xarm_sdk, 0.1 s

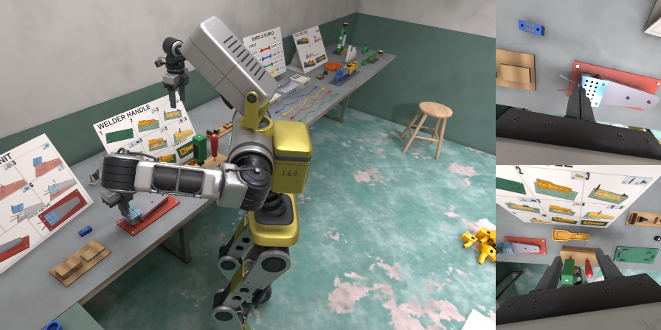R 340 -330 318, 0 0 -100, -31 -95 0, 62. L 464 46 74, 0 0 -100, -59 -81 0, 0. Base. Camera 74 830 883, -2 -81 -59, -100 -2 6
right.set_servo_cartesian([340.2, -330.0, 318.0, 180.0, 0.1, -18.1])
right.set_gripper_position(477)
left.set_servo_cartesian([464.0, 46.4, 73.8, 179.8, 0.1, -36.0])
left.set_gripper_position(3)
base.move(0.0, 0.0, 0.0)

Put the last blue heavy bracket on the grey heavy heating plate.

right.set_servo_cartesian([340.1, -330.1, 317.9, 180.0, 0.1, -18.1])
left.set_servo_cartesian([463.1, 47.5, 71.8, 180.5, -0.2, -35.0])
left.set_gripper_position(24)
